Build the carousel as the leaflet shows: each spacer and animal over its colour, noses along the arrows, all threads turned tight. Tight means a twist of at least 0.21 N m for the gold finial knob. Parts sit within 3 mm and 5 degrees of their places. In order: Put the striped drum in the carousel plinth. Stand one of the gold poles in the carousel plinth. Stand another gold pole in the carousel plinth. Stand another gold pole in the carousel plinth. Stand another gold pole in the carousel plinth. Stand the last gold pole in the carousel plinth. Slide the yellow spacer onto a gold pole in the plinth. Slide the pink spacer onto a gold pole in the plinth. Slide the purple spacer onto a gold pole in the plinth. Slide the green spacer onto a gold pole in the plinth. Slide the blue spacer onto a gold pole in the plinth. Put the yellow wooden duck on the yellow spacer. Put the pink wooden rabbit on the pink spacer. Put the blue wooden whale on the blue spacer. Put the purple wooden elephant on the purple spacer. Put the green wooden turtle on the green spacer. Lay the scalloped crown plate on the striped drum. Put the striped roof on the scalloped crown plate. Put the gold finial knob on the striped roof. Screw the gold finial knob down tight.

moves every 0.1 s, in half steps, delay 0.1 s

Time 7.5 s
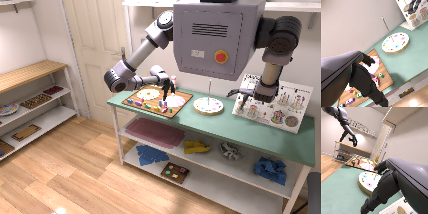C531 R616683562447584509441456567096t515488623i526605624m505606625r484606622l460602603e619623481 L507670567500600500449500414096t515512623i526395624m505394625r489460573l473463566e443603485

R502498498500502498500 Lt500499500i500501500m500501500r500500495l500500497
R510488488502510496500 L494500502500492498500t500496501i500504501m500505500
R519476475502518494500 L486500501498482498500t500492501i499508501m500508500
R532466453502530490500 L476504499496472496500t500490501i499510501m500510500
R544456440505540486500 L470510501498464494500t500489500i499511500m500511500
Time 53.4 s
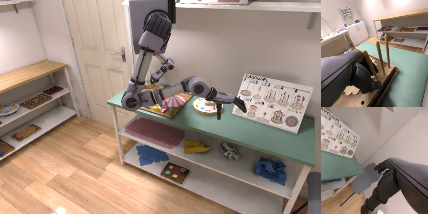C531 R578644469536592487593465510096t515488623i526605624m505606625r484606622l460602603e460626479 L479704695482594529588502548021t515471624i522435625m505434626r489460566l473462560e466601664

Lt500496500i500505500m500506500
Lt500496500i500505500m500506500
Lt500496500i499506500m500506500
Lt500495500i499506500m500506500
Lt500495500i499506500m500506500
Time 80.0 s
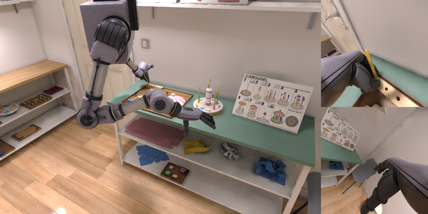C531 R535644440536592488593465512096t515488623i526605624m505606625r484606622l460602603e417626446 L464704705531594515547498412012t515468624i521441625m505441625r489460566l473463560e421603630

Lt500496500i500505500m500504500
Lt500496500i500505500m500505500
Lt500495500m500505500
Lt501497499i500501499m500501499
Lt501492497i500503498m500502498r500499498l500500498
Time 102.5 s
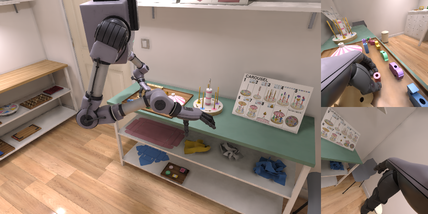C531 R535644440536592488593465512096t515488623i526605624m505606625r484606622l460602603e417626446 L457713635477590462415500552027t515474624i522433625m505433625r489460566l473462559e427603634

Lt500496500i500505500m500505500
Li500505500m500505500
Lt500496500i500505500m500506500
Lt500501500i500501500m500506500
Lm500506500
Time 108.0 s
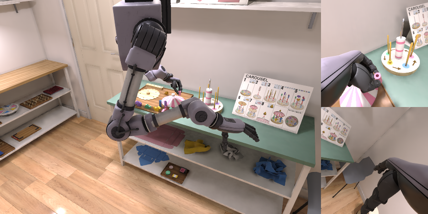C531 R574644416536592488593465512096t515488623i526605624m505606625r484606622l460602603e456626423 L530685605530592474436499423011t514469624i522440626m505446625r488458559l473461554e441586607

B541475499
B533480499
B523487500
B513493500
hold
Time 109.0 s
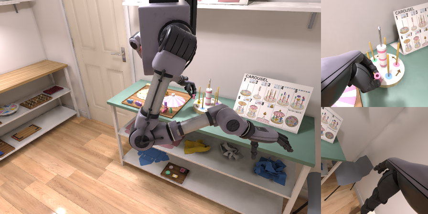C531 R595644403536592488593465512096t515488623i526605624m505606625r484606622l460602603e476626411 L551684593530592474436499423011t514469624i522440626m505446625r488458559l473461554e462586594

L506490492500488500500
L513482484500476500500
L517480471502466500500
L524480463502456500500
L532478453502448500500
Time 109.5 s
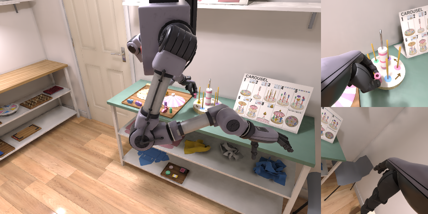C531 R595644403536592488593465512096t515488623i526605624m505606625r484606622l460602603e476626410 L554681590534592479449500414011t514469624i522440626m505446625r488458559l473461554e458592585

L538478452502442502500
L544476458500442502500
L551474464500442502500
L555474480502442502500
L558474494502440502500
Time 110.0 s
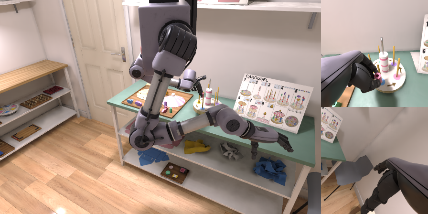C531 R595644403536592487593465512096t515488623i526605624m505606625r484606622l460602603e476626411 L564675579539592498498499400011t514469624i522440626m505446624r488458559l473461554e465619548

L558474510500440502500
L559476520500442502500
L553480526502446502500
L547484524502450502500
L537492520500460502500
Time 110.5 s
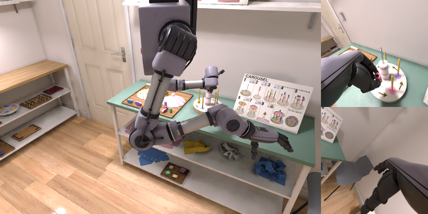C531 R595644403536592488593465512096t515488623i526605624m505606625r484606622l460602603e476626411 L579669582533593518549499413011t514469624i522440626m505447624r488458559l473461554e496632540

L527498515500470500500
L514502509500484500500
hold
hold
hold
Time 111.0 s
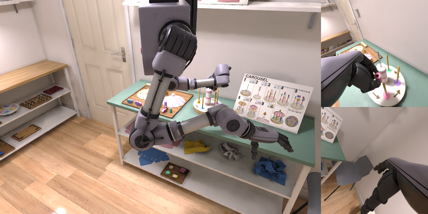C531 R595644403536592488593465512096t515488623i526605624m505606625r484606622l460602603e476626410 L585668586527593524568499426011t514469624i522440626m505447624r488458559l473461554e510634543

hold
hold
L498500500
hold
Lt502495499i499506498m500500501l500500499
hold
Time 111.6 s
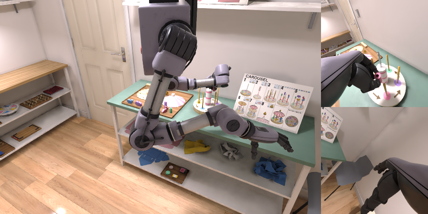C531 R595644403536592488593465512096t515488623i526605624m505606625r484606622l460602603e476626410 L585668586527593524567500426011t514469624i522440626m505446624r488458559l473461554e509634543

hold
L516502499502500504500m500502499
L528504497504500508500
L524508499
L508514500
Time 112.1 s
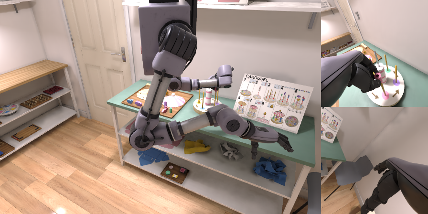C531 R595644403536592488593465512096t515488623i526605624m505606625r484606622l460602603e476626410 L588669585524594526567503426011t515470624i522441626m505447625r488458559l473461553e514634542

L498514500
L500512498
L500510500
L500508500
L500506500
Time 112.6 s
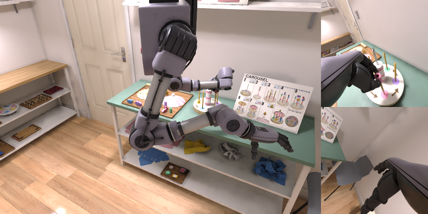C531 R595644403536592488593465512096t515488623i526605624m505606625r484606622l460602603e476626410 L589672586524594526567503426011t515470625i522441626m505447625r488458559l473461553e515634541

hold
hold
hold
L498520500
L498542500
L498562500t500494498m500499500
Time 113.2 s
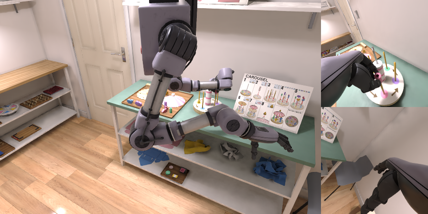C531 R595644403536592488593465512096t515488623i526605624m505606625r484606622l460602603e476626410 L589674586524594526567503426011t515470625i522441626m505447625r488458559l473461553e514634541

L500574502
L500578502
L500580500
L500574500
L500564500
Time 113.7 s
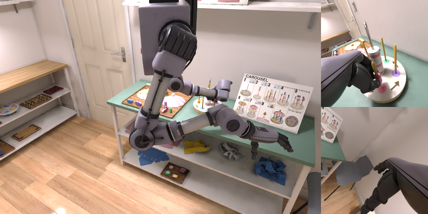C531 R595644403536592488593465512096t515488623i526605624m505606625r484606622l460602603e476626410 L588694586524594526568504426011t514469624i522441626m505446625r488458559l473461553e516634540

L498546500
L498530500t501496500i500504499m500501500
L500514500t500499500i500501500
L500504500t500500499i500499500m500499500
Lt500500499
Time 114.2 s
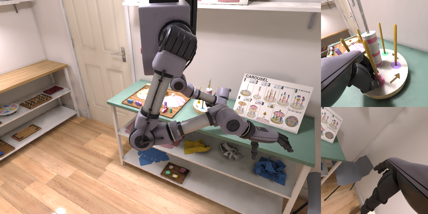C531 R595644403536592488593465512096t515488623i526605624m505606625r484606622l460602603e476626410 L588706586524593526567503426011t514470624i522440626m505447625r488458559l473461553e520633539

Lt500501500i500499500m500498500
Lt500501500i500499500m500498500
Lt500503500i500497500m500496500
Lt501506500i501492499m500491500r500501502l500500502
Lt501507500m500488500r500501504l500501504
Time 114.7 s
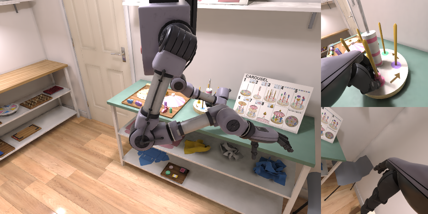C531 R595644403536592488593465512096t515488623i526605624m505606625r484606622l460602603e476626410 L588706586524594526567503426016t514471624i522438626m505444625r488458559l473461553e520633539

Lt501504501r500501505l500501505
Lt500500501i500498500r500501504
Lt500498500r500501503l500500502
Lm500499501l500500501
Ll500500501
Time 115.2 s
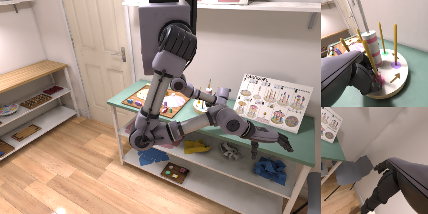C531 R595644403536592488593465512096t515488623i526605624m505606625r484606622l460602603e476626410 L588706586524594526567503426029t515476624i522431625m505432625r489460565l473462559e520633539

Lr500500501
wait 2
L494478494
L491458486500502502500t500502500i500498500m500498499
L493460476490506504500t500504500i500496500m500495499
L499476466478512505500m500496500
L508492454464522507500
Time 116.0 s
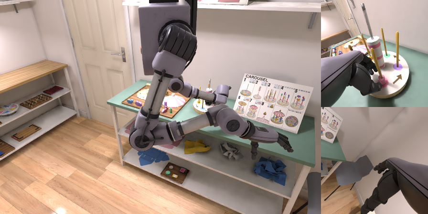C531 R595644403536592488593465512096t515488623i526605624m505606625r484606622l460602603e476626410 L587699583523595523566502425033t515477624i523429625m505429625r489460566l473462559e516634538

L514506447456530506500
L518508443454536504500
L519502439456540502500
L517496439458542502500
L515492439460544500500
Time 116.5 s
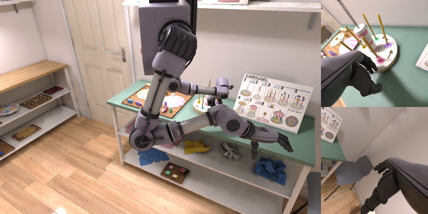C531 R595644403536592488593465512096t515488623i526605624m505606625r484606622l460602603e476626410 L590699566519596479542473414037t515479624i523427625m505427625r489460566l473462559e512634539

L512488442462546496500
L506486442464550495500
L502482448468550493500
L500480450470552493500
L494480456472554491500
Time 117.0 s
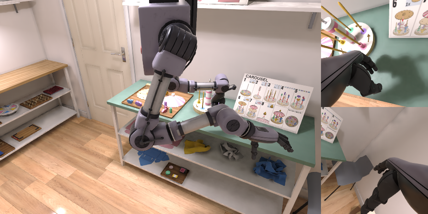C531 R595644403536592488593465512096t515488623i526605624m505606625r484606622l460602603e476626410 L593695547502580441497441420037t515479624i523427625m505427625r489460566l473462559e510634542

L488482461476552491500
L481484467478554489500
L479486471480554489500
L473488477482556489500
L469490483484556487500
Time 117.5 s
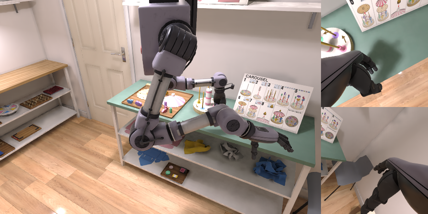C531 R595644403536592488593465512096t515488623i526605624m505606625r484606622l460602603e476626410 L588690538478569431459429442037t515479624i523427625m505427625r489460566l473462559e506633545

L464492491486558487500
L462494494488556488500
L460498500490556488500
L456502506490556488500
L453504514490558488500
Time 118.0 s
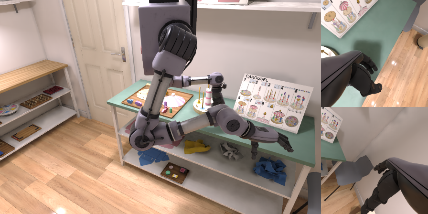C531 R595644403536592488593465512096t515488623i526605624m505606625r484606622l460602603e476626410 L577688536451566443430432481037t515479624i523427625m505427625r489460566l473462559e502632551

L451506518492558488500
L449510522492558488500
L447512526492558490500
L445512536494558490500
L444514538494558490500
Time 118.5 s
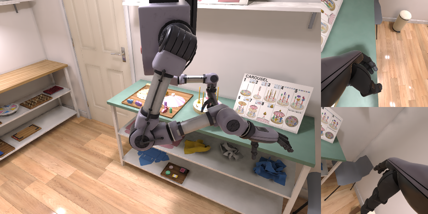C531 R595644403536592488593465512096t515488623i526605624m505606625r484606622l460602603e476626410 L563690542435570470424441528037t515479624i523427625m505427625r489460566l473462559e496629558

L442514542492558492500
L444514546492558492500
L442514552490560494500
L444514552490558494500
L444512556490558496500
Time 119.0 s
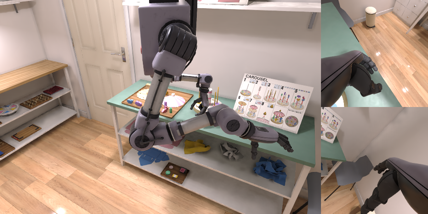C531 R595644403536592488593465512096t515488623i526605624m505606625r484606622l460602603e476626410 L547694555434575502447450568037t515479624i523427625m505427625r489460566l473462559e491625567

L442510558488558498500
L444510560488556498500
L441508564486558497500
L441506564484558499500
L445504564482556501500
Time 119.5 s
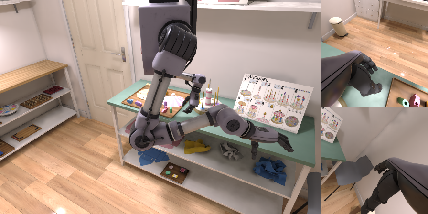C531 R595644403536592488593465512096t515488623i526605624m505606625r484606622l460602603e476626410 L531697572445579527490461592037t515479624i523427625m505427625r489460566l473462559e485619576

L445502564482556503500
L445498566480556503500
L447496566478556505500
L449494564476554507500
L452492558476550507500
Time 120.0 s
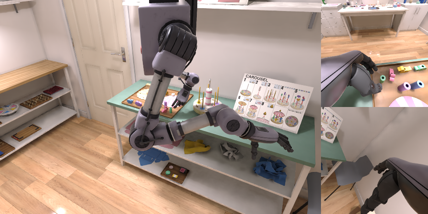C531 R595644403536592488593465512096t515488623i526605624m505606625r484606622l460602603e476626410 L517698590461585537540479589037t515479624i523427625m505427625r489460566l473462559e481612584

L456490554478546507500
L466492543482536507500
L475494531486526507500
L487496517492514504500
hold
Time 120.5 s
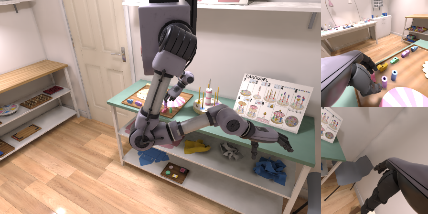C531 R595644403536592488593465512096t515488623i526605624m505606625r484606622l460602603e476626410 L506696603469589533571499570037t515479624i523427625m505427625r489460566l473462559e479606590

L500500500
hold
L498502500
L496514500
L490528502
L488536506
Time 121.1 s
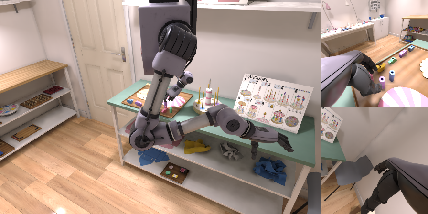C531 R595644403536592488593465512096t515488623i526605624m505606625r484606622l460602603e476626410 L506697604470590532573500569037t515479624i523427625m505427625r489460566l473462559e479606589

L488534512
L490528512500500500500
L492522508t500498500i500501500m500502500
Lt500495500i500504500m500505500
Lm500505500
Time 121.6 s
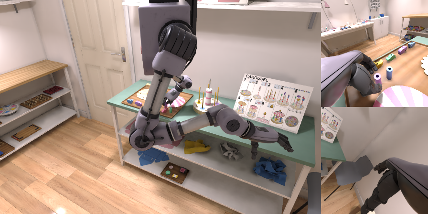C531 R595644403536592488593465512096t515488623i526605624m505606625r484606622l460602603e476626410 L502705606469590532572500569037t515479624i523427625m505427625r489460566l473462559e481612584

L500500500t500496500i500504500m500505500
Lt500497500i500504500m500505500
Lt500497500i500504500m500505500
Lt500497500i500504500m500506500
Lt500497500i500504500m500506500
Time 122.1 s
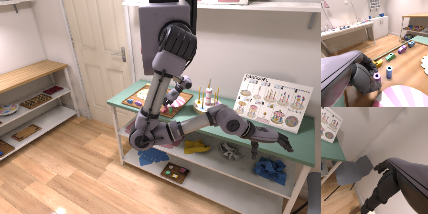C531 R595644403536592488593465512096t515488623i526605624m505606625r484606622l460602603e476626410 L502706606470590532572500569024t515473624i522433625m505435626r489460566l473462559e481612584

Lt500496500i500504500m500506500
Li500504500m500506500
Lt500496500i500504500m500506500
Lt500501500i500505500m500506499
Lt500499500i500501500m500502499
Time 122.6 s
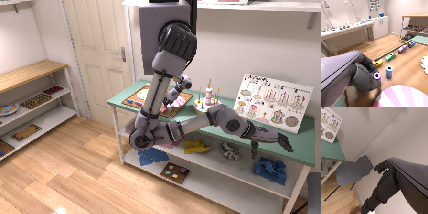C531 R595644403536592488593465512096t515488623i526605624m505606625r484606622l460602603e476626410 L502706606470590532572500569014t515470624i522439625m505443626r489460566l473462559e481612584

Lt501493498i500501499m500503498r500500498l500500499
L500498500t501491498r500500497l500500497
L504482502500496500500t501491498i500502499
L512462504500492500500t500493499i500504499m500503499r500500497
L532446509498478498500t500494499r500500497l500500498
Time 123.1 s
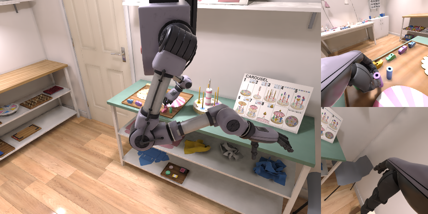C531 R595644402536592488593465512096t515488623i526605624m505606625r484606622l460602603e476626410 L503704606469590532572500570011t515468624i522439625m505445625r489460564l473462557e481611586

L551438514498462498500t500495499
L571430523498452500500
L585424529498444498500r500499498l500499498
L593428538498440498500
L598434546498438498500
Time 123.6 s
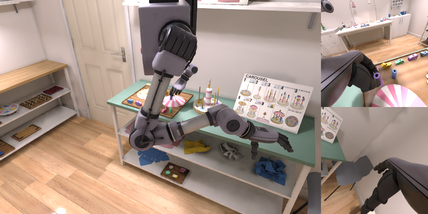C531 R595644403536592488593465512096t515488623i526605624m505606625r484606622l460602603e476626410 L517687610462590519544499590011t515468625i522439625m505445626r489460560l473462555e491592606

L604448550498438496500
L604460548498440496500
L611460535498438496500
L613458521500438496500
L612456505502440498500
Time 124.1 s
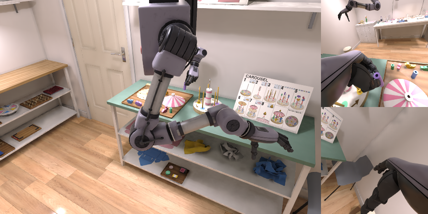C531 R595644403536592488593465512096t515488623i526605624m505606625r484606622l460602603e476626410 L545673621460591495488500599011t515468625i522439625m505445626r488459559l473461553e508586612

L610454492502440498500
L611454484502440496500
L607456478502442496500
L609460472500440496500
L607468470500442496500
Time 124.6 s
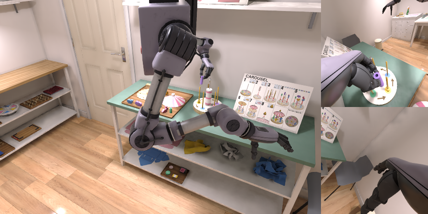C531 R595644403536592488593465512096t515488623i526605624m505606625r484606622l460602603e476626410 L575661618469592476437499578011t515468625i522439625m505445626r488459559l473461553e514581615

L599484472502446496500
L587502476502452496500
L561520482500462498500
L538530490502470498500
L516524495502484498500
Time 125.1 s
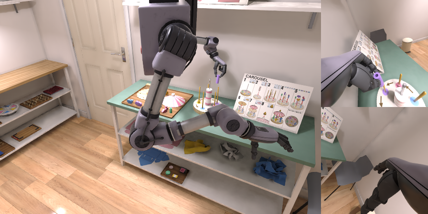C531 R595644403536592488593465512096t515488623i526605624m505606625r484606622l460602603e476626411 L600658611484593466409499542011t515468625i522439625m505445626r488459559l473461553e516585613

hold
hold
hold
L504500502504500496500
L506498504508498492500
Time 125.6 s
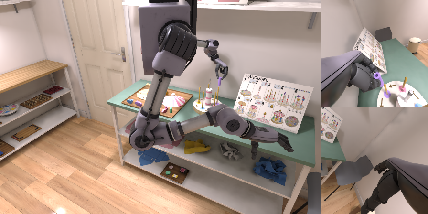C531 R595644403536592488593465512096t515488623i526605624m505606625r484606622l460602603e476626410 L602661611487593466406500535011t515468625i522439625m505445626r488459559l473461553e515588612

L506498504508498492500
L506498502508500492500
L506500502
hold
hold
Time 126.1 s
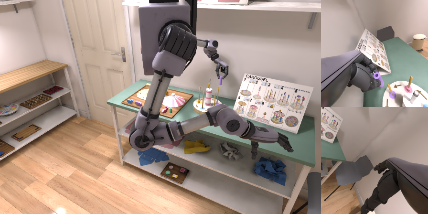C531 R595644403536592488593465512096t515488623i526605624m505606625r484606622l460602603e476626410 L604661612493596472406503535011t515468625i522439625m505445626r488459559l473461553e514586613

hold
L487500485
L475502473
L477508477
L488512488
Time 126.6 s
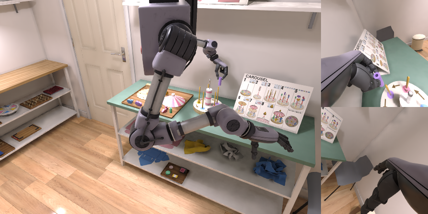C531 R595644403536592488593465512096t515488623i526605624m505606625r484606622l460602603e476626410 L601661609493596472406503535011t515468625i522439625m505445626r488459559l473461553e511582614

L496514494
L498512498500500502500
L500510500
L502510500t500493498m500502499r500499500
hold
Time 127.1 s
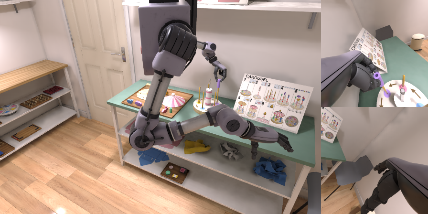C531 R595644403536592488593465512096t515488623i526605624m505606625r484606622l460602603e476626410 L600664607492596472406502534011t515468625i522439625m505445626r488459559l473461553e510584613

hold
hold
hold
L500520500
L500544500
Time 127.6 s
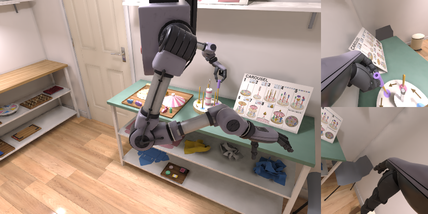C531 R595644403536592488593465512096t515488623i526605624m505606625r484606622l460602603e476626410 L600665607492596472406502535011t514468624i522439625m505445626r488458559l473461553e510586613

L500562498500500498500
L502574498
L502580498
L502582496
L500576498
